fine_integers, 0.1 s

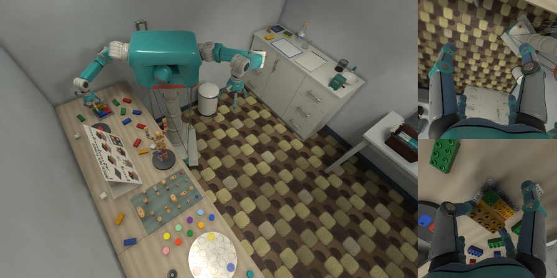R 47 -573 90, -1 1 -100, -51 86 1, 57, tips 0 -34 122, 76 0 122, 0 36 122, -79 0 121. L 430 353 518, 0 0 -100, -2 -100 0, 126, tips 0 73 123, 73 0 123, 0 -73 123, -73 0 123. Base. Camera 1194 79 1321, -53 12 -84, 12 99 7
4718,-57297,8977,8351,-30203,-188,5693,0,-3427,12235,7574,0,12199,0,3607,12244,-7861,0,12078,43031,35303,51765,31387,-237,-23,12610,0,7271,12313,7278,0,12309,0,-7277,12310,-7278,0,12309,0,0,0

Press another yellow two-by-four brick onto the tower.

2973,-56650,7803,8556,-30083,-153,4233,0,-772,11079,7539,0,12214,0,-256,10380,-7828,0,12095,43072,35290,51718,31387,-234,-42,12610,0,7273,12312,7281,0,12308,0,-7278,12309,-7280,0,12308,-5,0,-5
